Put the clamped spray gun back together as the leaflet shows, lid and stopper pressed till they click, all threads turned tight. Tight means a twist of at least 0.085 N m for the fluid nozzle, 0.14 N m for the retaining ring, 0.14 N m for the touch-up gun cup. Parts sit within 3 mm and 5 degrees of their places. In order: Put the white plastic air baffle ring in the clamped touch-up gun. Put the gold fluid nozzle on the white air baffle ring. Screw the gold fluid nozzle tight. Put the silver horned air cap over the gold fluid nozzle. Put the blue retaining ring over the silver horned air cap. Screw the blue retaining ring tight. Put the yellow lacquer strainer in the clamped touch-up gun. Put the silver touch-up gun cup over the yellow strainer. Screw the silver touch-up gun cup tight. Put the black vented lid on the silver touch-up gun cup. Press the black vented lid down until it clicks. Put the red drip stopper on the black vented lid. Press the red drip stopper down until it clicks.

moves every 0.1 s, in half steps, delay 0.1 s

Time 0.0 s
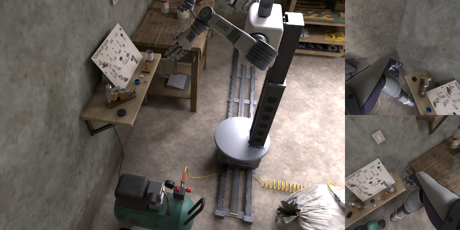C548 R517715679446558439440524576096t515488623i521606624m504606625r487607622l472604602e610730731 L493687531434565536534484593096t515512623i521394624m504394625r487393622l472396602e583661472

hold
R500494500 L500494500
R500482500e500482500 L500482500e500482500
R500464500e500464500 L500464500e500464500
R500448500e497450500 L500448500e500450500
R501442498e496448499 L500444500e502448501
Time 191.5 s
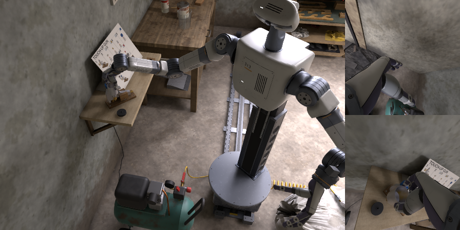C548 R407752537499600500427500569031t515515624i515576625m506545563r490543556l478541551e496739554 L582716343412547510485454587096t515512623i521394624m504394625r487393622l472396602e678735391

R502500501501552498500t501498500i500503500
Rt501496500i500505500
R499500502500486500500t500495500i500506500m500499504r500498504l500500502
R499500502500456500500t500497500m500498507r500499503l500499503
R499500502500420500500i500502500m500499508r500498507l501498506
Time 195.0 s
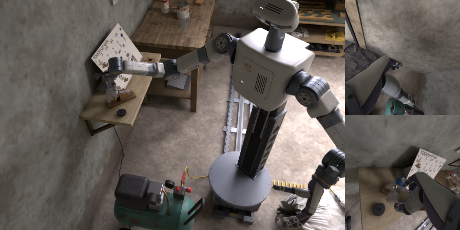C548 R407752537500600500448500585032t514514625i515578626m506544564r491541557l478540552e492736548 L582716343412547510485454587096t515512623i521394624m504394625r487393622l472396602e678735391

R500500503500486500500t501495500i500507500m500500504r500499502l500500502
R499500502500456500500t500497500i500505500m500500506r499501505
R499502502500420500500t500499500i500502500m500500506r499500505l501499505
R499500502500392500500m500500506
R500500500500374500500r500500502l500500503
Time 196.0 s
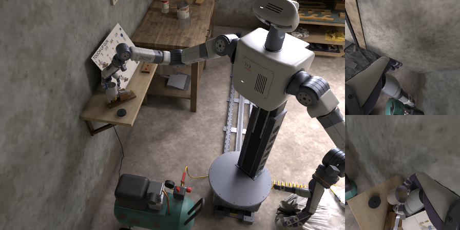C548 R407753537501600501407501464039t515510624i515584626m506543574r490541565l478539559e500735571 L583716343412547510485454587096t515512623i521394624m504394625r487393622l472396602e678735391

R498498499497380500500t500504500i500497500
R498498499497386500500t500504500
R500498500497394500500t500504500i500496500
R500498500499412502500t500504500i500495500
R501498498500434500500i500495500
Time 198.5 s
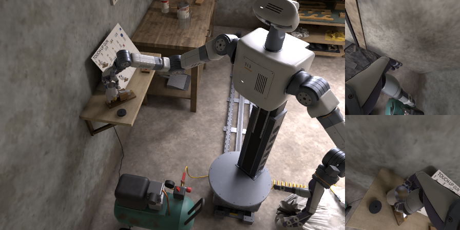C548 R407753538500600500410500543031t516515624i516577626m506545563r490542556l478542551e499739562 L583716343412547510485454587096t515512623i521394624m504394625r487393622l472396602e678735391

R498498499501600498500t500502500i500499500
R500498500501570498500t500499500i500502500
R500498500501536498500t501497500i501505500
R500500500501504498500t501496500i500506500m500499502r500500502l500499501
R500500500501470498500t501496500m500498506
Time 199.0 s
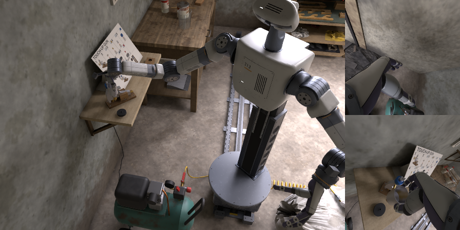C548 R407752538499600500452500588036t515512624i516580626m506545563r490542556l478542551e491736545 L582716343412547510485454587096t515512623i521394624m504394625r487393622l472396602e678735391

R499502502501438498500t500498500m500498507r500499506l501498505
R499500502498406499500m500499507r500499504l501499504
R499500502498382499500t500501500m500500506r501497504l501499506
R500500500500370500500r500498503l500499504
R501500498500370500500r500499503l500499504
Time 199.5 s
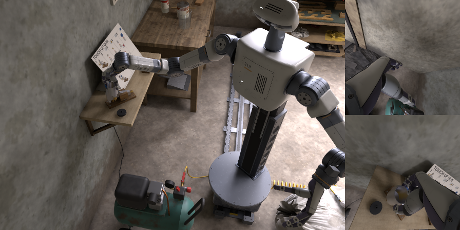C548 R407753538501600501408500538039t515510624i515583626m506543573r490540562l479540557e497739557 L582716343412547510485454587096t515512623i521394624m504394625r487393622l472396602e678735391

R500500497498370499500l500500502
R498498499498370499500
R498498499497372500500r500501501
R498498499497376500500t500505500i500496500r500501501
R498500499497378500500
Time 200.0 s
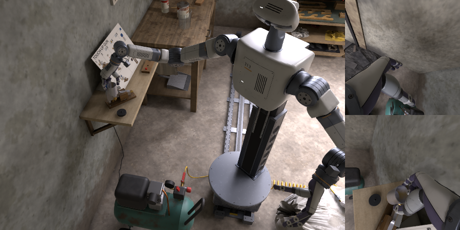C548 R407753537500600502422501437038t515510624i515583626m506543574r490540565l478539559e499733571 L582716343412547510485454587096t515512623i521394624m504394625r487393622l472396602e678735391

R500500500498386499500i500496500r500500501
R501498498498402499500t500504500i500495500
R501498498498422499500i500495500
R501498498500452500500t499500500i500498500
Rt500506499i501495499m500500499r500500499l500500499
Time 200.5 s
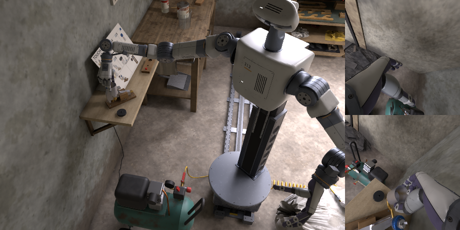C548 R407753537500600500492500400031t516514624i515578626m506543574r490540566l478539559e485716561 L582716343412547510485454587096t515512623i521394624m504394625r487393622l472396602e678735391

Rt500511498i501491498m500500497r500500497l501500497
R500500503500500500500t500514498i501488498
Rm500500497r500500497
Rt500513498i501486498m500500497r500500497l501500498
Rm500500497l500500498
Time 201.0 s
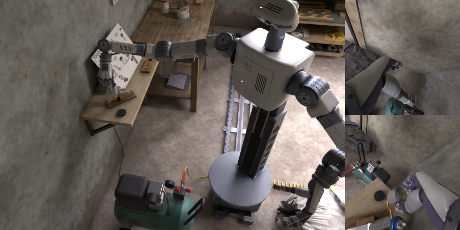C548 R407753537500600500497500400029t516516624i515577625m506543570r490540563l479539557e483713558 L582716343412547510485454587096t515512623i521394624m504394625r487393622l472396602e678735391

R500500500500506500500t500514498i501486498m500500497r500500497l500500498
R500500500500518500500m500500497r500500497l500500498
R499500502499536502500t500515498m500500497l500501498
R499500502499554502500i502486498m500500497r500501497l500501498
R499500502499564502500l500501498
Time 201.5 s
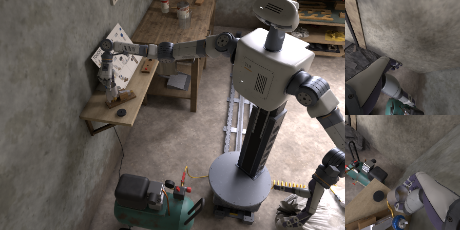C548 R407753537500600500482500402029t515516624i515577625m506543566r490540559l479540553e486717562 L582716343412547510485454587096t515512623i521394624m504394625r487393622l472396602e678735391

R499500502500570500500
R499500502498570499500t501514498i501485498m500501499r500501499l500501499e542544535
R500500500498570499500
R498500499500570500500
R498500499500570500500m500501499r499502499
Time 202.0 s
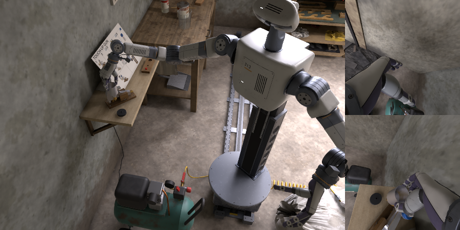C548 R407752537500600500431500428029t515516624i516577626m506544563r490541557l478541551e496729572 L582716343412547510485454587096t515512623i521394624m504394625r487393622l472396602e678735391

R499500502500570500500
R499500502500570500500
R499500502500570500500
R500500500500572500500
R500500500500570500500e497520470
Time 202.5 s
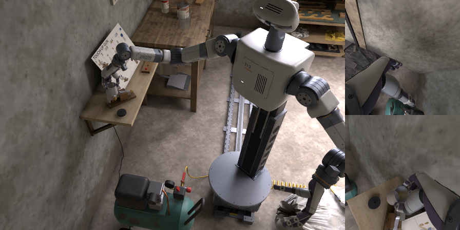C548 R407753537500600500403500478030t515516624i516577626m506545563r490543556l478542551e501734573 L582716343412547510485454587096t515512623i521394624m504394625r487393622l472396602e678735391

R499500502500570500500
R499500502500570500500
R499500502500572500500
R499500502500570500500
R500500503500570500500t504515498
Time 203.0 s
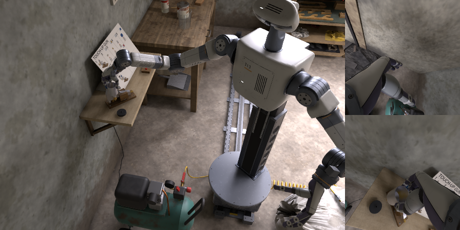C548 R407753537500600500407500536030t513516624i517576626m506545563r490543556l478542551e499738565 L582716343412547510485454587096t515512623i521394624m504394625r487393622l472396602e678735391

R500500503500570500500
R500500503501572498500t507516498i499487497
R502500501501562498500
R498500499499488502500
R497500498499464502500t511516498i500488498
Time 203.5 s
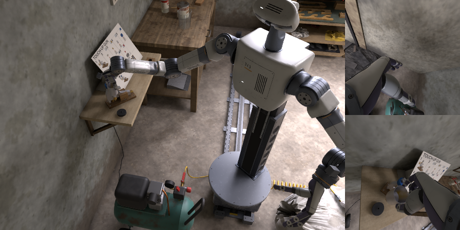C548 R407753538500600500438500578030t510516624i516575625m506545563r490543556l478542551e493737551 L583716343412547510485454587096t515512623i521394624m504394625r487393622l472396602e678735391

hold
hold
Rt504516498
R495500494t503512499i501492499
R493500493t502504500i501497500
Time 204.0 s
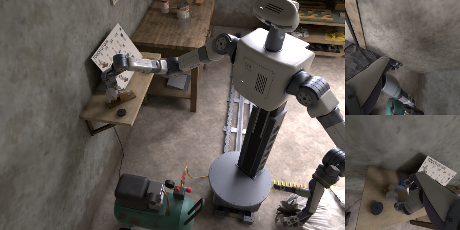C548 R407752538500600499425500566030t515515624i514575625m506545563r490543556l478542551e495738555 L583716343412547510485454587096t515512623i521394624m504394625r487393622l472396602e678735391

R490502490500496500500t501499500i500501500
R490502490501480498500t501497500i500503500
R494502491501458498500t502495500i500505500
R498502496500430500500t502495500i501507500m500499505r500500503l500499502
R502500501499410502500t500506500i501495500m500498512r500498510l501497508
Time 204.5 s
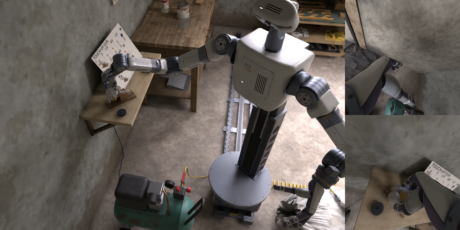C548 R406753536501600500415500552037t515511625i514580625m506545563r490543556l478542551e495738557 L582717343412547510485454587096t515512623i521394624m504394625r487393622l472396602e678735391

R500498503499396502500t500506500i501495500m500499511
R500498500499396502500l501499506
R498500499499412502500t499500500i500495500
R498500499499436502500t499503500i501496500
R497500500500464500500t499510499i501492499m500500498r500500498l500500498
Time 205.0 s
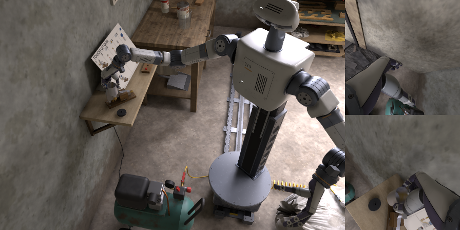C548 R406753536500600500402500478033t517512625i515575625m506544574r490541566l479539560e500736570 L583716343412547510485454587096t515512623i521394624m504394625r487393622l472396602e678735391

Rt499517498i501488498m500500497r500500497l501500497
R499500502499496502500t499517498i501488498m500500497
Rt499518497i501487497m500500497r500500497l501501497
Rm500500497r500500497
Rt499517498m500500497l500500498
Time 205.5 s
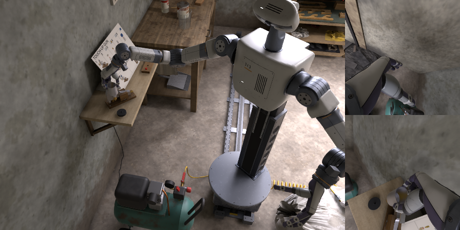C548 R406753536499600500405499468031t517513625i515574625m506544570r490541562l479540556e500735572 L583716343412547510485454587096t515512623i521394624m504394625r487393622l472396602e678735391

Ri502487498m500500497r500500497l500500498
R497498500500506500500
R497498500500518500500m500500497r500501497l500501498
R497500500500536500500
R499500502500552500500m500500497r500501498l500501498
R499500502500562500500
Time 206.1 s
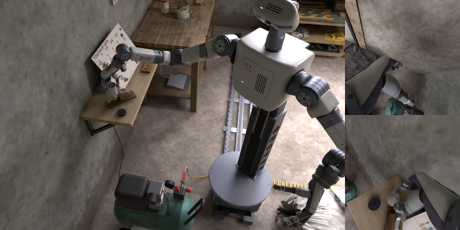C548 R406753536500600500402500478031t515513625i516573625m506544566r490541558l478540553e500735571 L583716343412547510485454587096t515512623i521394624m504394625r487393622l472396602e678735391

R498500503500568500500t506517498m500501498r500501498l500501499
R499500502500486500500t509517498l500501499
hold
hold
hold
